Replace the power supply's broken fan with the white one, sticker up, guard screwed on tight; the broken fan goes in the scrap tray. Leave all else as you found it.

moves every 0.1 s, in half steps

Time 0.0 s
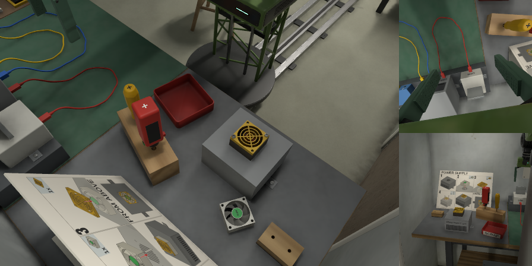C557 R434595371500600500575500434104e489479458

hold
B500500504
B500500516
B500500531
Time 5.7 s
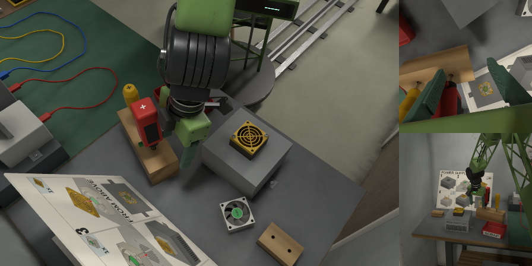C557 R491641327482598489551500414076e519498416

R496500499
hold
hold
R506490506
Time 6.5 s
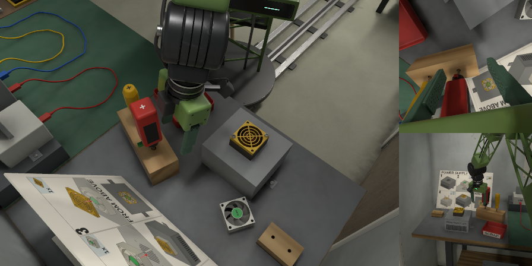C557 R492633333486599491551500414076e519494421

R484478530510500484500
R476488521510500482500
R469494511509500483500
R460498494507500487500
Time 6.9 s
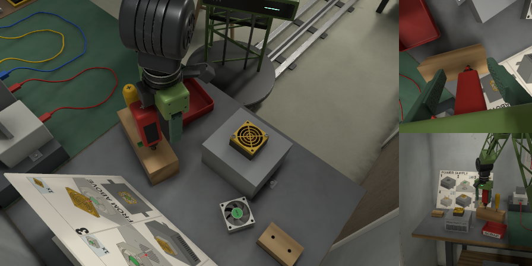C557 R486630337498600498551499414076e513493424

R456500479504500493500
R463500480503500497500
R475500486501500499460
R487500493500500500460
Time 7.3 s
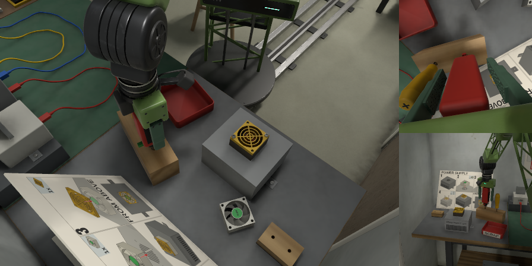C557 R479630333500600500551500414072e507497421

R497502497500500500460
R501500499500500500466
hold
hold
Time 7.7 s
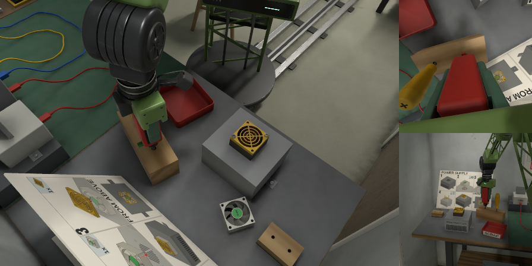C557 R479630333501600500551500414042e507497420

hold
hold
R500490500
R500480500
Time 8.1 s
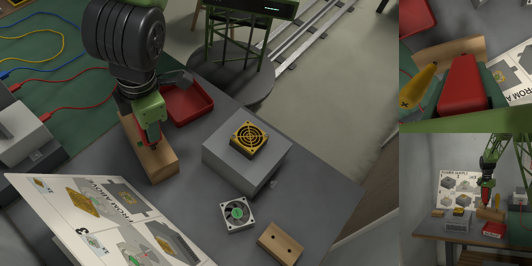C557 R479629333501600500551500414041e507497420

R499460501
R500442500
R500420500
R500412500
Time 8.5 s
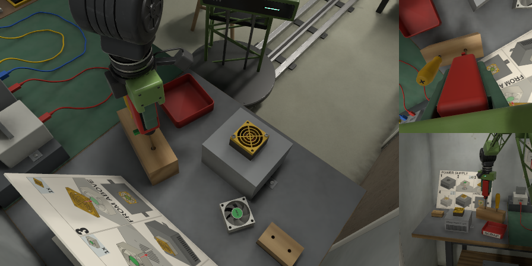C557 R479615333500600500551500414041e508493426

R501418501
R506432500
R520444500
R538450502
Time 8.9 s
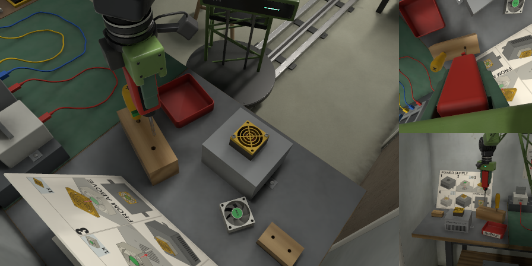C557 R482601333500600500551500414041e511488432

R564458502
R582464500500500503500
R593472501
R596480503
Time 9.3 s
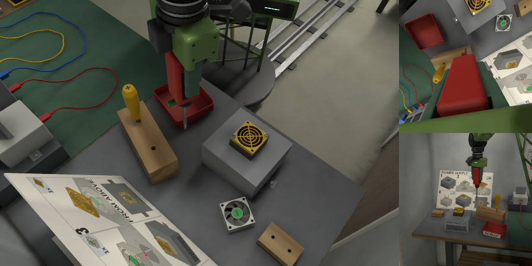C557 R500594333499600500551501414041e521483436

R595488502
R592494502
R578502502500500500500
R562504503
